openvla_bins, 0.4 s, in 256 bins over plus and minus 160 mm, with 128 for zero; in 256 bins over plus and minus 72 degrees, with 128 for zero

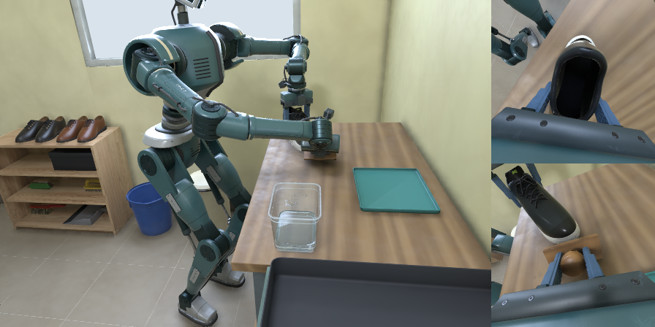R 243 -41 1174, 19 21 96, 98 6 -21, 37. L 193 -155 1368, 6 90 42, 95 -18 25, 70. Base. Camera 517, -7 -91 -42

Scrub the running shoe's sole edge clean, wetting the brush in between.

136 129 126 128 128 128 0 129 128 128 128 129 128 141 128 128 128
